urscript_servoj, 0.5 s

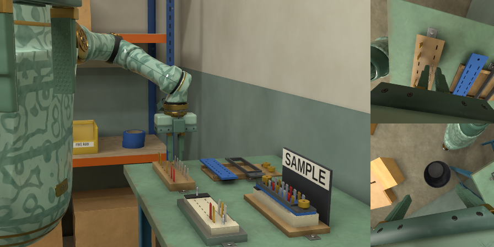R joints 19 136 -15 106 162 -94 29, 340 -482 337, 0 0 -100, 0 100 0, 110. L joints 21 89 -34 129 101 -88 0, 322 394 50, 0 0 -100, 92 39 0, 16. Torso joints 321. Base. Camera 528 -878 384, -14 97 -18, 99 14 1
servoj([0.3269, 2.3737, -0.2683, 1.8519, 2.8313, -1.6487, 0.5054]) # right
rq_move(0) # right
servoj([0.3614, 1.5515, -0.6018, 2.2455, 1.7672, -1.5412, 0.0045]) # left
rq_move(219) # left
set_torso([0.321])
set_base([0.000, 0.000, 0.0000])

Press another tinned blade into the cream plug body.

servoj([0.3616, 1.5546, -0.6022, 2.2482, 1.7682, -1.5396, 0.0053]) # left
rq_move(255) # left
